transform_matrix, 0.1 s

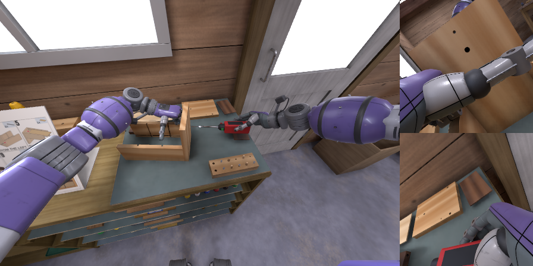R 566 -154 91, -10 89 -44, 91 -11 -41, 35, tips 4 19 123, 22 68 125, 5 72 125, -12 75 122. L 565 77 72, 0 -41 -91, 2 91 -41, 10, tips 123 -19 41, 20 -43 61, 6 -45 60, -11 -52 75. Base. Head 0 49. Camera 159 0 502, 66 0 -75, 0 -100 0
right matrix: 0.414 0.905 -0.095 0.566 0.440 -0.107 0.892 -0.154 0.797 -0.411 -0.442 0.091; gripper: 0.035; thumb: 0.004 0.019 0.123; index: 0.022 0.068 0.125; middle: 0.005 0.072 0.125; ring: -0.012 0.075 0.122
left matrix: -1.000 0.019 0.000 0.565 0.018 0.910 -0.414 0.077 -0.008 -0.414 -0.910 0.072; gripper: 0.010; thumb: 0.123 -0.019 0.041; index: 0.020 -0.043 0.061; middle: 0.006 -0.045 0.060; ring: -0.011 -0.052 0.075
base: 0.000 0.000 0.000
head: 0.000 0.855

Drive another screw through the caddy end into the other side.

right matrix: 0.415 0.905 -0.096 0.567 0.439 -0.107 0.892 -0.152 0.797 -0.413 -0.442 0.091; gripper: 0.020; thumb: 0.013 0.057 0.111; index: 0.020 0.049 0.118; middle: 0.005 0.060 0.121; ring: -0.011 0.069 0.121
left matrix: -1.000 0.018 -0.009 0.563 0.020 0.913 -0.408 0.078 0.001 -0.408 -0.913 0.059; gripper: 0.009; thumb: 0.124 -0.019 0.041; index: 0.020 -0.042 0.064; middle: 0.006 -0.044 0.060
head: -0.002 0.852
